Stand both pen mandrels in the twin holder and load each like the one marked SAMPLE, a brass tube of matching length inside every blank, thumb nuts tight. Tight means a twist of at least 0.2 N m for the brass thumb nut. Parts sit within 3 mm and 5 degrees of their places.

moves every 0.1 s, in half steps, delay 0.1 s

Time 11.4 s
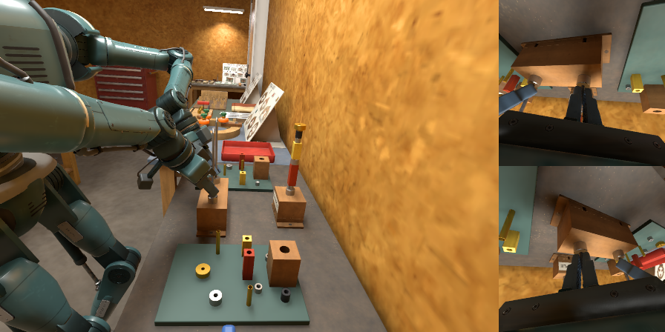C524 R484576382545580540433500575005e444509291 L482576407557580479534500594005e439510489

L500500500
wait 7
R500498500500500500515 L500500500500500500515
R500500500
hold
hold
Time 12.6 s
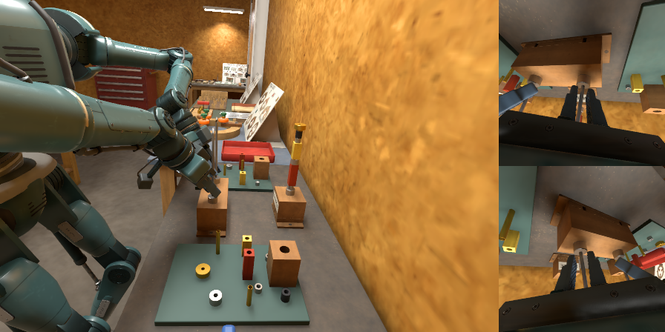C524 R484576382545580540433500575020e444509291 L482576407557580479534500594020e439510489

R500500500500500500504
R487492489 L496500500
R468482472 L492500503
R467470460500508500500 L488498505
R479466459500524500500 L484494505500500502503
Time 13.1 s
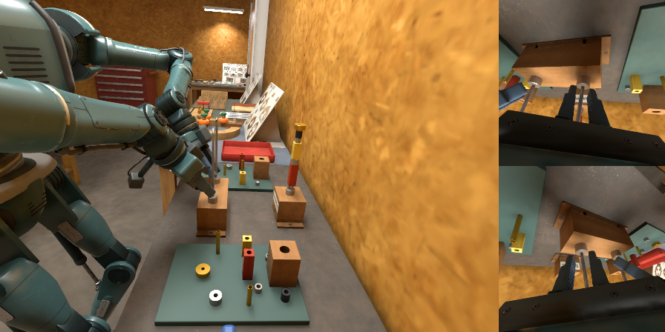C524 R479572377546579539435500576024e440507285 L480576407557580479534500594020e439510490

R500464468500534500500 L482492507
R520464475500536500503 L478490507
R531464480500538500500 L477488510
R535464480500538500500 L475486510500498500503
R535464480498538500500 L475488516
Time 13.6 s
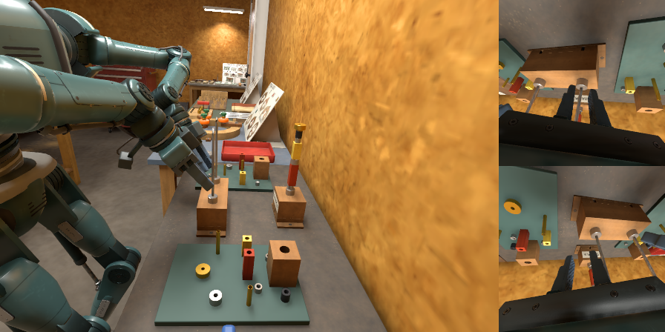C524 R483562370557579522464500593027e440505285 L474573409556580480533501594026e437509493

R535464480498538500500 L479490521
R535464482500538500500 L486494529500498500500
R533466480500538500500 L492496533
R533464480500538500500 L494498532500498500500
R533464480500538500500 L496498532
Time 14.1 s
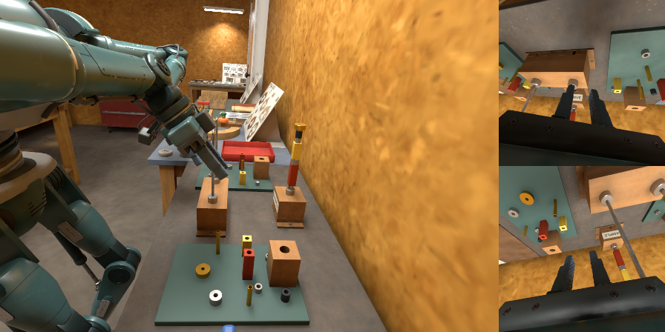C524 R492553364561580501499500600027e444501291 L470571417557580480532501595026e432507500

R535464480500538500500e516474529 L496500532500498500500
R533464480500538500500e516476531 L498500534500496500500
R533464480498538500500 L498498534
R533464480498538500500 L496498534500498500500
R533464480500538500500 L496500532500498500500
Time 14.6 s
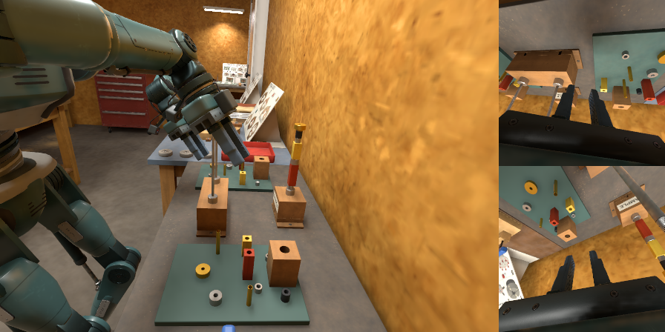C524 R501543359557580479534500594027e448495299 L470571426557580482530501595026e424506507

R531464480500536500500 L498500532
R531464480500536500500 L498498532500498500500
R531464480500538498500 L496498534500498500500
R533466480500538498500 L496500534500498500500
R535472480500538500500 L496500532500498500500
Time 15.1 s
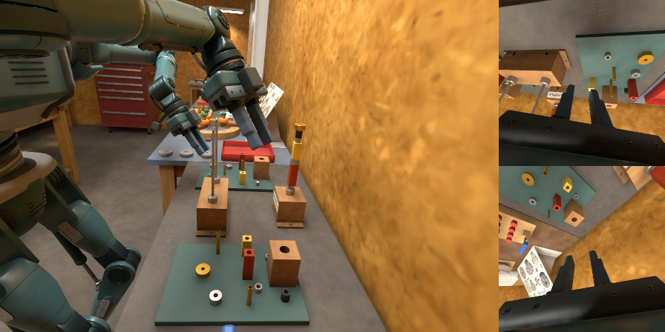C524 R510533353547580461564500577027e451491308 L469571435558580482528501596026e416506513

R533492480500538500500 L498504532500496500500
R527518484498538500500 L500508534
R515540491498536500500e513506543 L500516530
R506550496500536500500e511508539 L502522524500498500500
R500550498500538498500e511518539 L503526518
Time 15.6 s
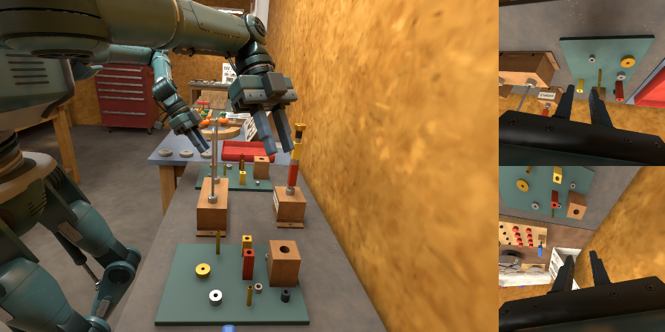C524 R516539350530580447587500549027e455492319 L469574443558580484526501597026e409506518

R498554498500538500500e509516542 L507528512500498500500
R500560500500534500500e509520543 L506532506500496500500
R500570502500532500500 L506534502
R500588502500522500500 L506532500
R502600500 L506528500500498500500
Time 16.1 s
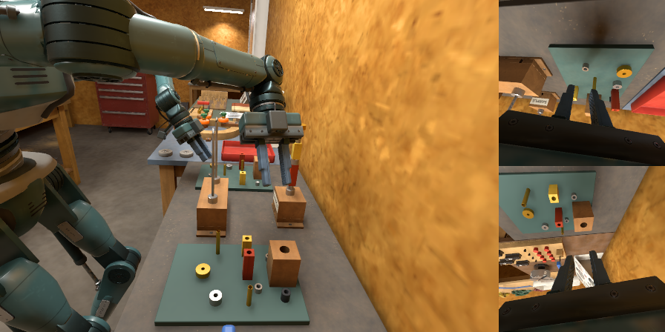C524 R515557350512580441598501521027e457501330 L470582444558580485524501597026e410510517

R502606500 L504524498
R502608502 L504520498e512504493
R502600504 L504516500500498500500
R502584502 L504514500
R500556500 L502510500
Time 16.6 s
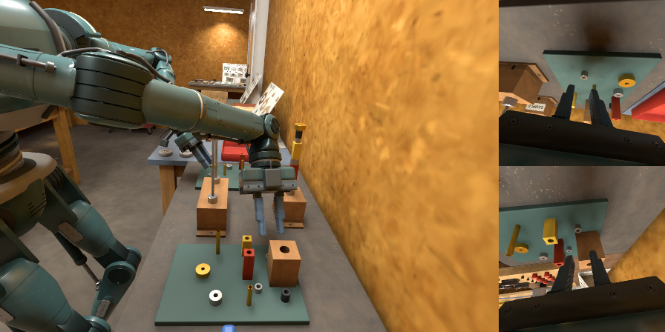C524 R516584350512579440598500521027e456516336 L471588444559580486522501597026e413512515

R500524500
hold
hold
R500500500 L500502500
R500512502498500498500 L504512500
R500524504494500498500 L508524499502500502500
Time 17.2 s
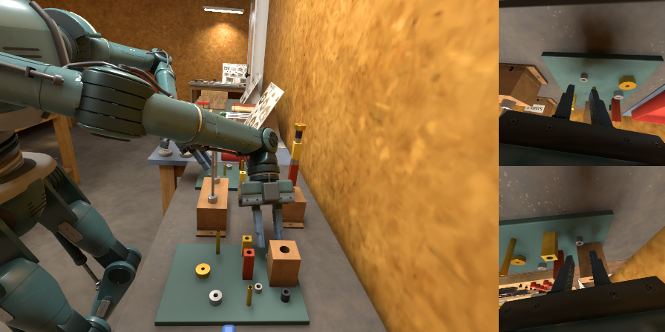C524 R516588350513579440598500521027e456518337 L472589444559580486522501597026e413513514

R502530502 L508530499
R502528500498498500500 L506528498
R502522496 L506520498
R500516496 L506514498
R500508498 L502508500
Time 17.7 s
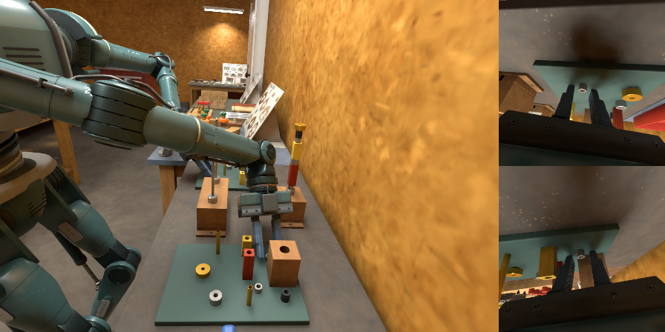C524 R516595350514577438598500522027e454523341 L474596444558580487522500597026e416516512

L500502500
R500500500 L500500500
R500500500498500500482 L500500500500500500483
hold
R500500500500500500500
L500500500
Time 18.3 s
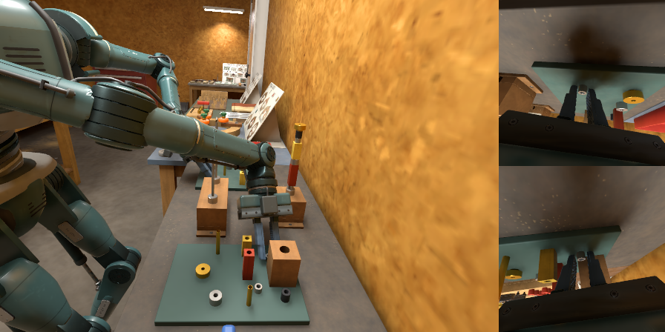C524 R516595350514577438598501522014e454523342 L474596444558580487522500597013e416516512

hold
L500500500500500500496
R500500500500500500496
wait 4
R500464502 L500490500
R500426504 L500480500
R498404504 L500470500
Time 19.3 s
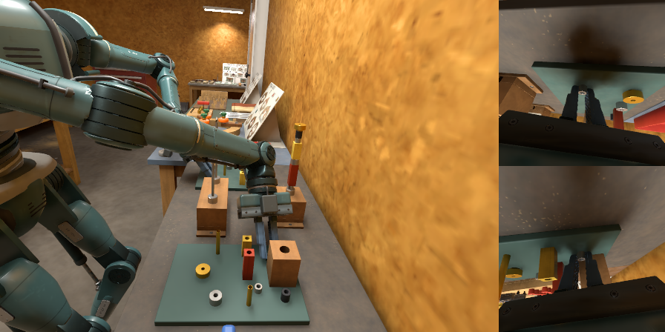C524 R517590350514577438598500522013e456518339 L474595444558580487522500597013e416515513

R496398504 L500466500
R498394504 L500462500500502500500
R498392504 L500458500
R498394504 L500456498500504500500
R498396506 L500458498500506500500
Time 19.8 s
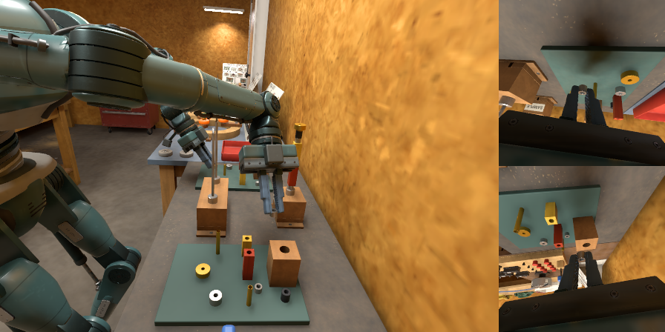C524 R516562351514577438598500522013e457502333 L474585444558580486523500597013e413510515

R491396513498498500500 L502458496500506500500
R483404517498496500500e492428501 L501458492500504500500e500474504
R483434517500484500500e489428491 L503458490500504500500e504474502
R485468515502470500500e490450475 L503460486500506500500
R483486513500464502500e492472466 L505462482500506500500
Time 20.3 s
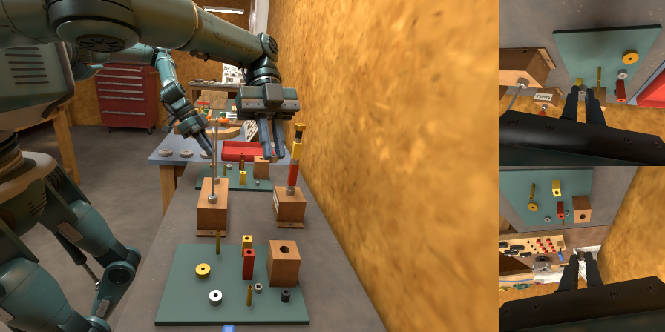C524 R513539355520577440595500531013e455486330 L474573442557580483528500596013e413504515

R483488515500464502500e492480466 L505464480500506500500
R483490517502464500500e492482466 L505464478500506500500
R483492515502464500500e490480467 L505464478500506500500
R481492515500462502500e490484469 L504464476500504500500
R481492517500462502500 L506466476500504500500
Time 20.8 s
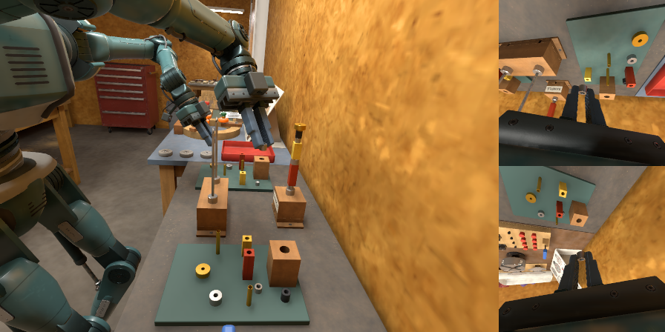C524 R508536359539578450579500561013e453480320 L475563436556580480533500594013e416499513

R483492519502464500500 L506464476500506500500
R483490517502464500500 L505464478500506500500
R481490517500464502500 L505464478500506500500
R481492517500464502500 L507466478500506500500
R481492517500464502500 L506466476
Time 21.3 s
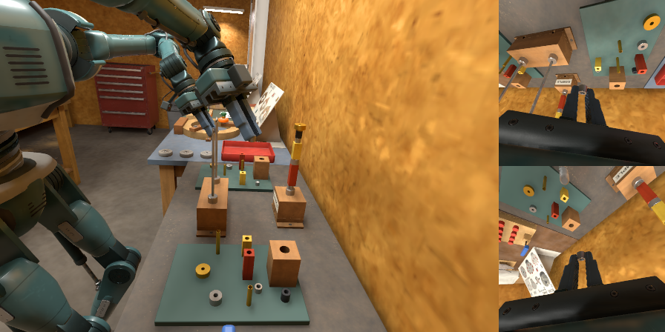C524 R503534364553578467553500585013e450478312 L477554430555580477538500592013e419495511

R481492517500464502500e490502467 L504464476500504500500
R481492519500464500500e490504465 L504464476500506500500
R481494519502462500500e490506471 L507464478500506500500
R481494519500462502500 L507464478500506500500
R479496519500464502500 L504466476500506500500
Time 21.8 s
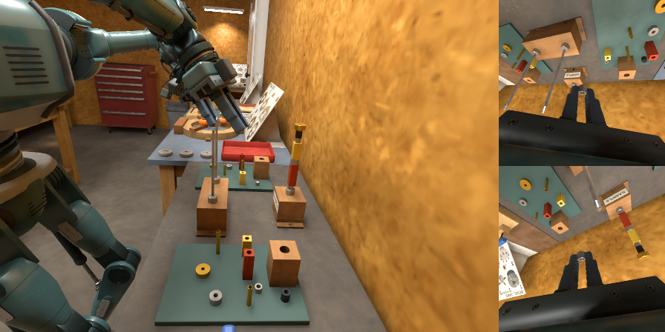C524 R498532369560579487521500598013e447479304 L478544423554580475543500590013e423489507

R479496519500464502500 L504466476e511476485
R479496519500464502500 L504464476500504500500e511474483
R479498519500464500500 L506466476500506500500e511478483
R479500519500462500500 L506470472500506500500
R479502519500462502500 L508476467498506500500
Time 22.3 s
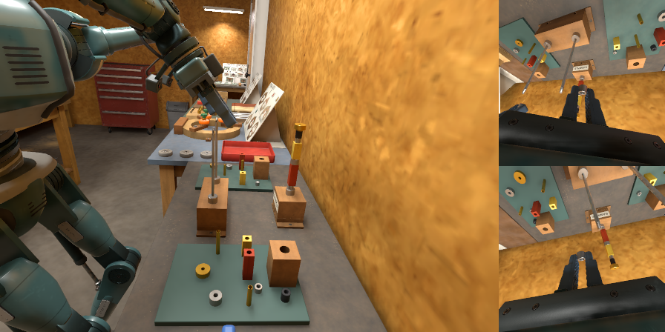C524 R492531375561579507487501599013e444480297 L480535417552581472547500588013e426484502

R479502519502464502500 L510484463500506500500
R479502521500464502500 L508494465
R479502521500462502500 L506498472500504498500
R479502521500462500500 L505500478
R481500519500466500500 L505500482
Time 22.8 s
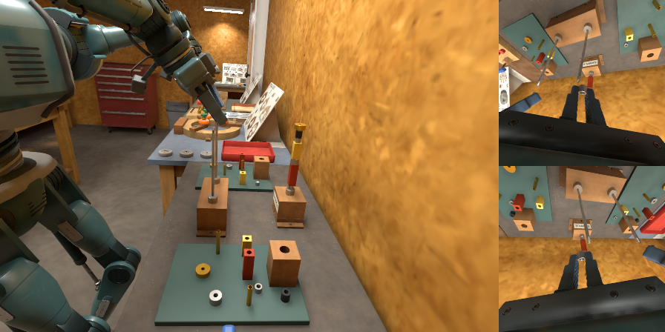C524 R487531380553580528453500588013e441482292 L482532408551580470551500586013e431482496

R489500511500480500500 L503500490500502500500
hold
hold
R500500500500500500500
R498502500 L500502500
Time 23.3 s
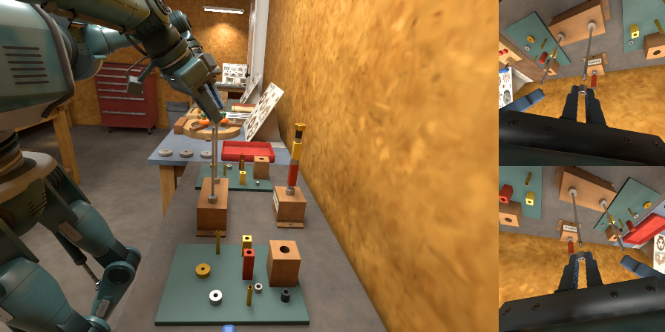C524 R485532382549580534443501582013e441483291 L482532406551580469552500586013e432482495

R494506504500498500500 L500508500
R491510509 L498514500
R493510509502498500500 L498518500
R496510504 L500520500
R500512500500500500500 L500514500
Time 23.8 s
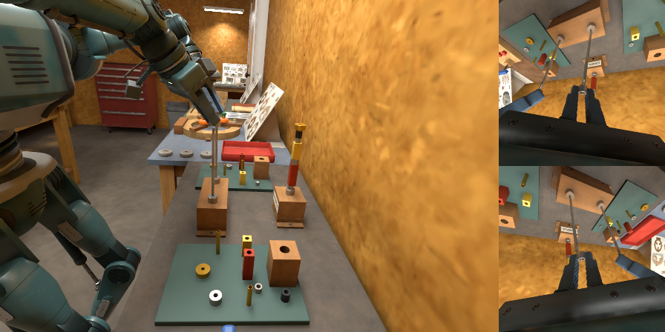C524 R483534384549580536441500581013e441484291 L482536406551580469552500586013e433484495

R500514498
hold
R500512498 L502500500500498502500
L502500500
L502500500500500500500
